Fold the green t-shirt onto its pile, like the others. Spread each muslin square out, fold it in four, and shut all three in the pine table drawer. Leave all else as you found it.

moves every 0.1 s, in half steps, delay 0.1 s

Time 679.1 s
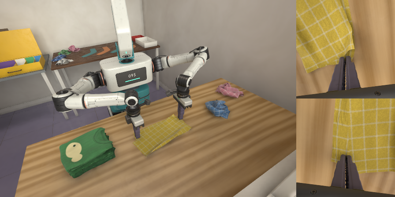C537 R474665381500600500544500410003e399595379 L540665413500600500466500594004e581587475

hold
L503504499
hold
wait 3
R497496501
R496488504499500502514
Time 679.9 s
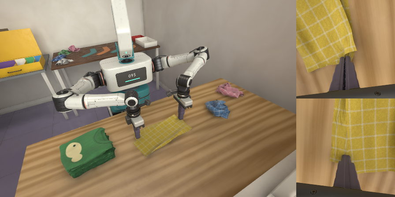C537 R475665380500600500543500410000e399595379 L541665412500600499466500594002e581587475

R495484506500498500500
R494484508500496500528
R492490512502496501500
R491496513502496501530
R493502510500496500500
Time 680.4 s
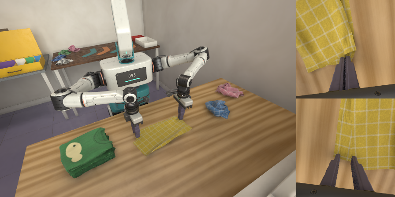C537 R473662382500600500545500411028e398594379 L541665412500600499466500594002e581587475

R495506506500496500500e495494502
R496510503
R499508502500498500500
R500506500
hold
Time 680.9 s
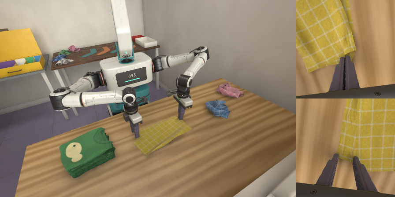C537 R471663384500600500548500412037e397594379 L541665412500600499466500594002e581587475

hold
hold
R503502504502492501497
R506506505502486501500
R504510504500490500500
R503512504
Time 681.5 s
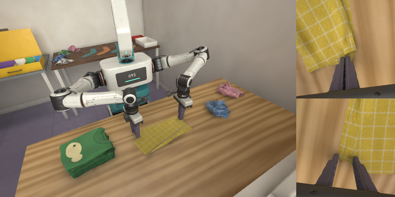C537 R472664384500600501553501415037e397594379 L541665412500600499466500594002e581587475

hold
hold
hold
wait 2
R501504498502500501497
R502504496502500501493
